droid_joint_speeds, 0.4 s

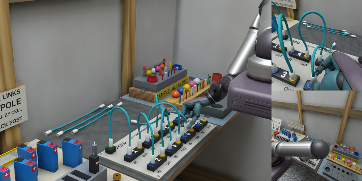R joints 73 77 28 131 -50 -26 -10, 345 -7 85, 1 51 -86, 100 3 3, 3, tips 16 34 125, 15 60 126, 7 45 65, -10 42 58, -21 41 52. Torso joints 887. Base. Camera -197 1218 714, 51 -79 -35, -83 -55 3

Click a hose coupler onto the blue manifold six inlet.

[0.01, 0.01, 0.01, -0.01, -0.04, 0.03, 0.04, 1.00, 0.000, 0.000, 0.000, 0.000, 0.000, 0.000, 0.000, 0.000, 0.000, 0.000, 0.000, 0.000, 0.000, 0.000, 0.000, -0.002, 0.000, 0.000, 0.000]
